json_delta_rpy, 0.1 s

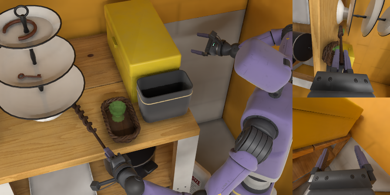R 427 -351 128, 98 -5 -18, 5 -84 54, 68. L 474 309 105, 85 -50 -19, 15 -11 98, 10. Camera 3 955 1200, 31 -62 -72, -89 -46 1

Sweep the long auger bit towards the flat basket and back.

{"left": {"position": {"x": 3.4, "y": -1.9, "z": -3.0}, "rotation": {"roll": -0.2, "pitch": -0.1, "yaw": 0.1}, "grip": 0.00}}
